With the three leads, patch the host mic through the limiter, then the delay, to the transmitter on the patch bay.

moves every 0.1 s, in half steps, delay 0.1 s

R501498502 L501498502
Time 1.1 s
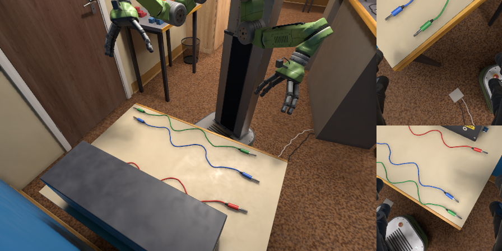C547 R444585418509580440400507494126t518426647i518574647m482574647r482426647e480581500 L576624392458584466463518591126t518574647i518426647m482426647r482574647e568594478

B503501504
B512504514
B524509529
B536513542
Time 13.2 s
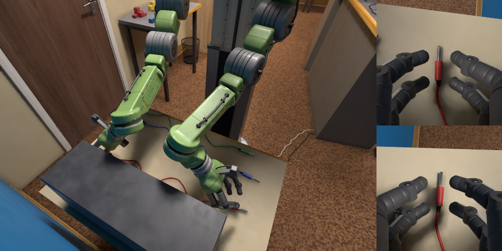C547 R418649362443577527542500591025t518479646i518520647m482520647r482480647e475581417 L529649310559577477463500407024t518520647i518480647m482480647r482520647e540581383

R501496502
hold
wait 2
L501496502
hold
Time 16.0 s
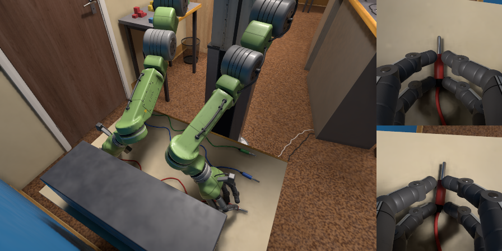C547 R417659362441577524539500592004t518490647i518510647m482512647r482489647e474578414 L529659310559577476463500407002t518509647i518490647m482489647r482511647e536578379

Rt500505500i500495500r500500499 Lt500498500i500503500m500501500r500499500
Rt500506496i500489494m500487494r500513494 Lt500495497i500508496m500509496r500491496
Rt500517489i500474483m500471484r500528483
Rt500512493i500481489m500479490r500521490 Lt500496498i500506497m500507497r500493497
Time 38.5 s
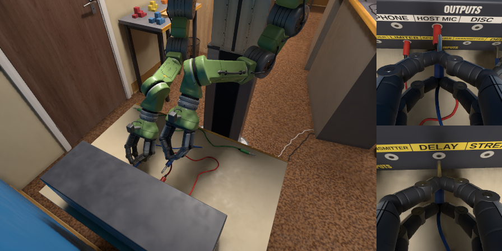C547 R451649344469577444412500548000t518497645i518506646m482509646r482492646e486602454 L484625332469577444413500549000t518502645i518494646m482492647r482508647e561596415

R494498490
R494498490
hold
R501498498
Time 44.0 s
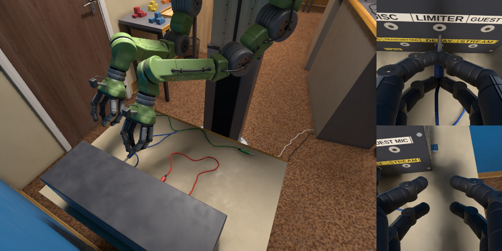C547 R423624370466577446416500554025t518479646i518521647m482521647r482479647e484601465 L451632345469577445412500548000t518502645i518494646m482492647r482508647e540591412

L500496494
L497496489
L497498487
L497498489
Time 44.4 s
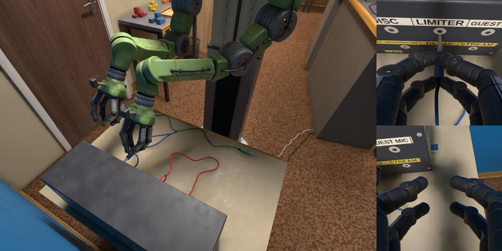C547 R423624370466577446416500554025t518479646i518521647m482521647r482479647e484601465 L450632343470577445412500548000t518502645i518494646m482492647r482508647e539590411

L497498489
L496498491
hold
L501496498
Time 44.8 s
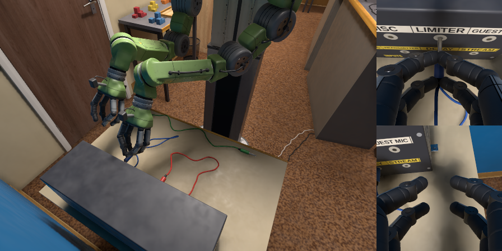C547 R423624370466577446416500554025t518479646i518521647m482521647r482479647e484601465 L449632341470577445412500548000t518502645i518494646m482492647r482508647e538589409

hold
hold
hold
L498496493
L493492486498500501500
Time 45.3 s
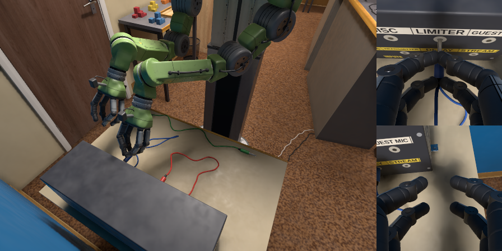C547 R423624370466577446416500554025t518479646i518521647m482521647r482479647e484601465 L449632341469577445412500548000t518502645i518494646m482492647r482508647e538589409

L491492481
L490494477
L490494477498500501500
L488492474495500503500
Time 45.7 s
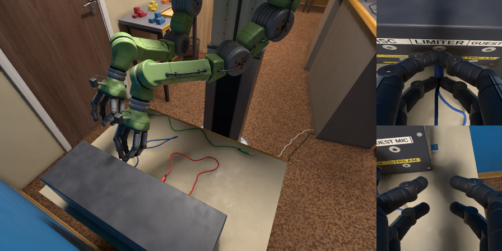C547 R423624370466577446416500554025t518479646i518521647m482521647r482479647e484601465 L447631338470577444412500548000t518502645i518494646m482492647r482508647e535588408

L488494474
L490494475495500503500
L490492477
L491492479495500503500
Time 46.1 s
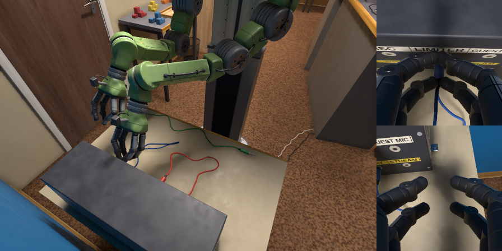C547 R424624371466577446416500554025t518479646i518521647m482521647r482479647e484601465 L446631336469577444412500548000t518502645i518494646m482491646r482508646e533586406

L497494489498500501500
L502496501500500500500
L503496503
L504496501499500502500
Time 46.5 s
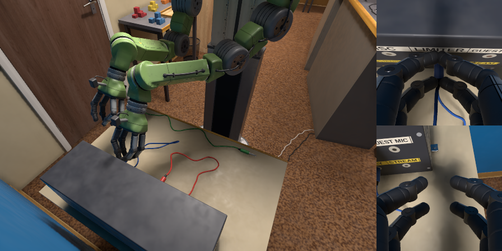C547 R423625369466577447416500554025t518479646i518521647m482521647r482479647e484601465 L446631336470578445412500548000t518502645i518494646m482491647r482508647e534586406

L504496501
hold
Lm500544464r500456464
L502496499t500480486i500532477m500534476r500466476
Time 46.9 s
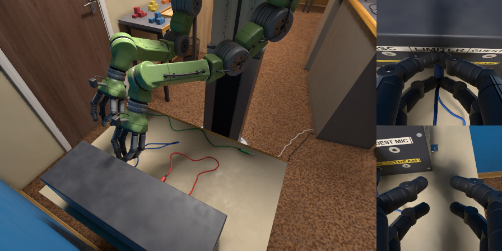C547 R423624370466577446416500554025t518479646i518521647m482521647r482479647e484601465 L446631336469577444412500548000t518502645i518494646m482492647r482508647e534587406

L501496498t500501497i500508494m500510493r500490493
Lt500516501i500488500m500490499r500510499
L502494501t500516502i500485502m500487501r500513501
L507490506m500486502r500515502
L511484513m500493501r500507501
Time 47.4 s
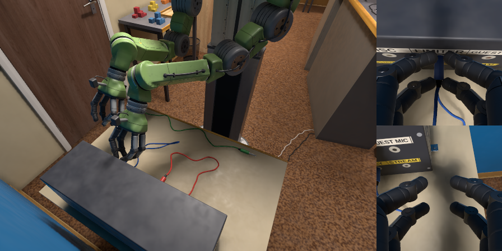C547 R423624370466577446416500554025t518479646i518521647m482521647r482479647e484601465 L446630336469577444412500548013t518515646i518487645m482486645r482514645e534586406

L513466522m500498500
L519456530500498500500m500501500r500499500
L530466535500490500500
L546488539500480500500
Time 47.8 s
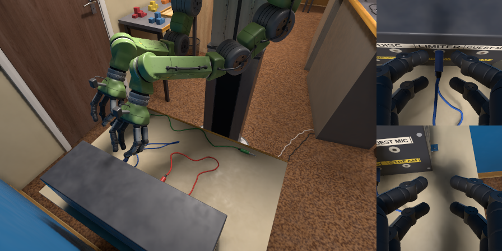C547 R423624370466577446416500554025t518479646i518521647m482521647r482479647e484601465 L448625340469577444412500548025t518520647i518480647m482479647r482521647e536587409

L566502538501468498500
L586504533501458498500
L598508530500452500500
R503498503499502502500 L602510527500452500500
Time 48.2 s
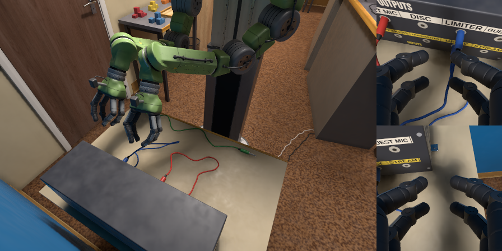C547 R423624370466577446416500554025t518479646i518521647m482521647r482479647e484601465 L461623347481577439404500529025t518521647i518480647m482480647r482521647e543591414

R506498510499514502500 L604512523501454498500
R509500521500528500500 L606514522501454498500
R515504539500540500500 L606518520501452498500
R521506555500548500500 L606518520501452498500
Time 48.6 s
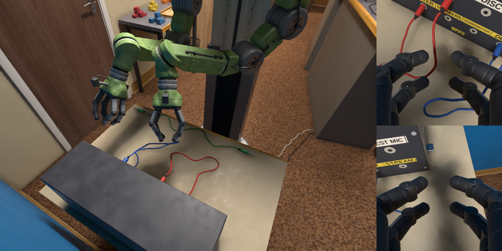C547 R424625373459577451424500565025t518479646i518521647m482521647r482479647e486601468 L486626352504577437400499493025t518521647i518480647m482480647r482521647e554594420

R524510564500554500500 L606520520501454498500
R523512568500554500500 L606522520501454498500
R525516571502554501500 L605526519501454498500
R527518571502554501500 L605528519499454498500
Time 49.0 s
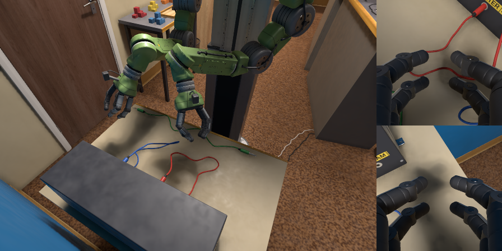C547 R428627385445577467449501586025t518479646i518521647m482521647r482479647e490602473 L505630355521578441406499465025t518521647i518480647m482480647r482521647e561595422

R526522573502556501500 L605532519499454498500
R526526573502554501500 L603532519501454498500
R526532573500554500500 L600536520501454498500
R526536573500554500500 L598540522501454498500
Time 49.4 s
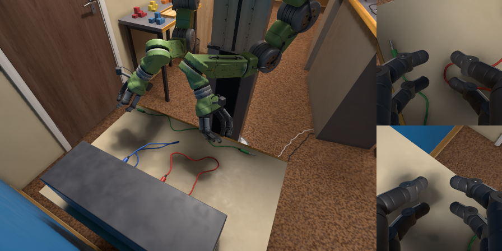C547 R433631400437577490485500599025t518479646i518521647m482521647r482479647e492602478 L527636359539577450422499438025t518521647i518480647m482480647r482521647e570597425

R525540571502554499500 L588540521501458498500
R525542569502554499500 L572540517501462498500
R523544562502550499500 L550538513501470498500
R518546550502544501500 L533534509500478500500
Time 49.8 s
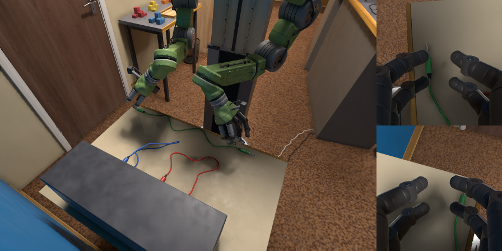C547 R438639415437577514523501597025t518479646i518521647m482521647r482479647e492602481 L545644363553577464444500417025t518521647i518480647m482480647r482521647e576598428

R512544534500534500500 L515520506500488500500
R508538523501524498500
R505522512501514498500
hold
